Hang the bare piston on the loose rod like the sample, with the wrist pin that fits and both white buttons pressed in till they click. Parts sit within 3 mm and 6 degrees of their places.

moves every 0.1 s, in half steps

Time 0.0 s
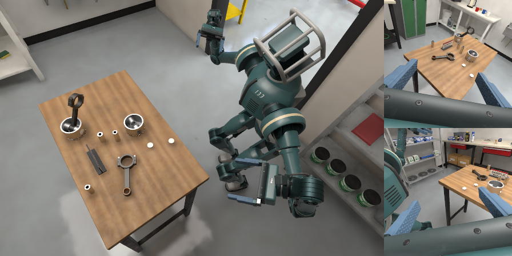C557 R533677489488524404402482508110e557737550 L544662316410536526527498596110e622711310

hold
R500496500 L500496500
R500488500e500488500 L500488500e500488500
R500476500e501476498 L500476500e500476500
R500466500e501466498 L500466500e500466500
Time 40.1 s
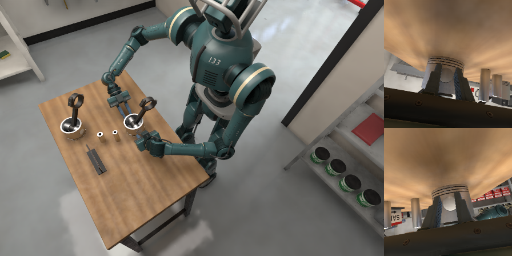C557 R432741423547560435581501559020e442688522 L452742399452561563420499440020e552720373

hold
hold
hold
hold
R504500495 L496502505
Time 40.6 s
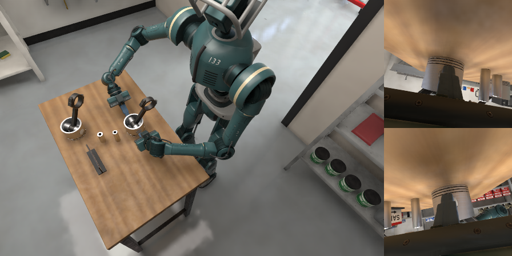C557 R432741423547560435581501559000e442688522 L452742399452561563420499440000e552720373

R506500490 L492502509
R508500488 L491500511
R508500491 L492500509
R509500489 L492498512
R513500485 L490498515
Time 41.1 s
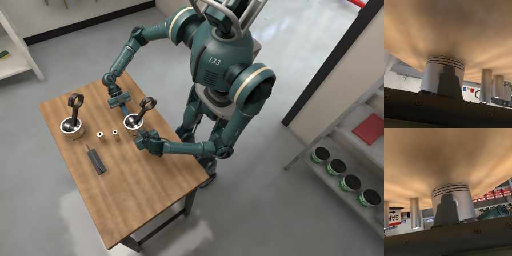C557 R433741422546561436581501559000e442688521 L450742400452561563420499440000e551720374

hold
L490500515
Le491504513
hold
hold
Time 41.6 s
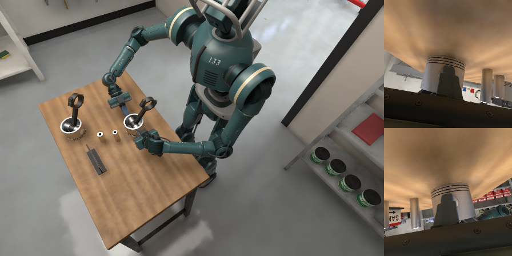C557 R433741422546561436581501558000e442688521 L450742400452562563420499440000e550720374

R506500492 L495500506
R502500501498500499510 L501500498502500501510
R494498510498500499507 L509498489502500501507
R486494520500500500513 L514494480500500500516
R481488526500500500500 L519486474
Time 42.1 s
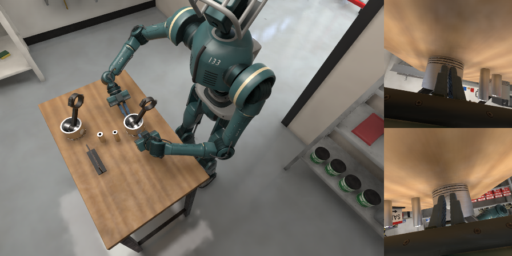C557 R431740425546561435581501559014e442687522 L452741397452561563420499440009e552720373

R479478527500500500519 L521476473500500500524
R481466526 L518468476
R485458521500500500517 L517460480501500498519
R487454518 L516454482
R487452518500500500513 L513452482500500500513
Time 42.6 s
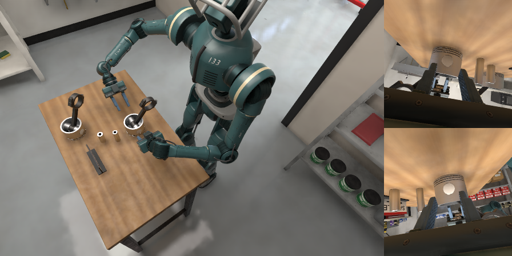C557 R427730431546561435581501558046e441681527 L457731391452561563420500440046e555719368

R490456515 L510458485
R490466512 L509466487
R494482508 L506480492
hold
hold
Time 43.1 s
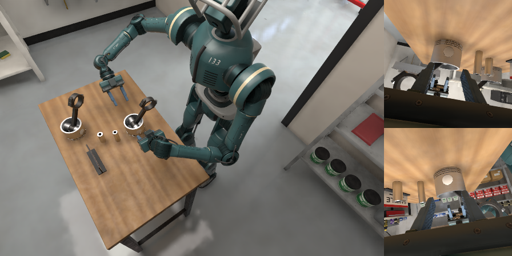C557 R425724433546561435581501558050e441677530 L459725389452561563420500440050e555718365

hold
hold
hold
hold
hold
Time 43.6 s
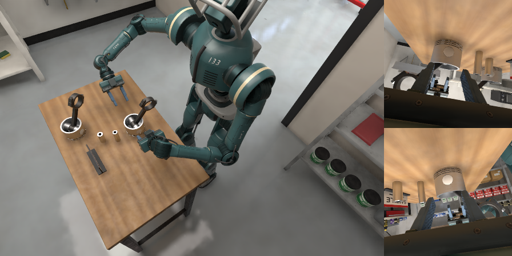C557 R425724433546561435581501558050e441677530 L459725389452561563420500440050e555718365

hold
hold
hold
hold
hold
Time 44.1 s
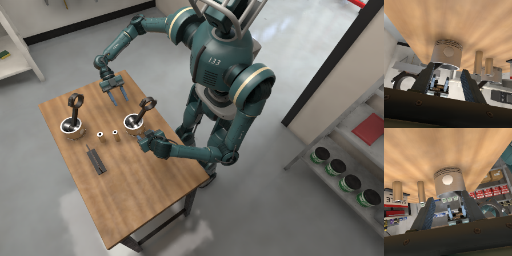C557 R425724433546561435581501558050e441677530 L459725389452561563420500440050e555718365

done
